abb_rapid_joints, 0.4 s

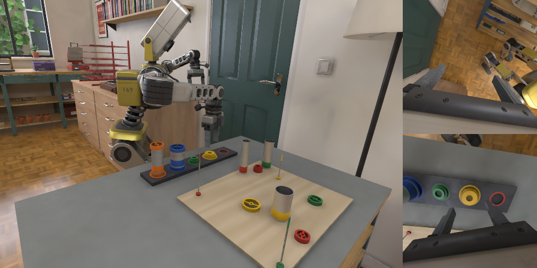R joints 109 84 -115 133 -93 84 84, 305 -314 86, 1 0 -100, 58 82 0, 69. L joints 102 86 -74 133 -70 100 3, 299 295 226, 11 -13 -98, -74 -68 0, 110. Torso joints 312. Base. Camera 145 -1204 427, 12 94 -32, 99 -11 4
T_ROB_R: MoveAbsJ [109.0,83.8,-114.8,132.9,-92.8,84.3,84.0], vmax, fine, tool0;
T_ROB_R: g_MoveTo 69.4;
T_ROB_L: MoveAbsJ [101.6,85.7,-73.7,132.6,-70.0,99.6,3.0], vmax, fine, tool0;
T_ROB_L: g_MoveTo 110.0;
Set_torso [311.7];
Set_base [0.0,0.0,0.0];

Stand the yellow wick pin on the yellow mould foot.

T_ROB_R: MoveAbsJ [112.9,83.4,-109.5,128.1,-88.0,90.6,75.6], vmax, fine, tool0;
T_ROB_R: g_MoveTo 46.4;
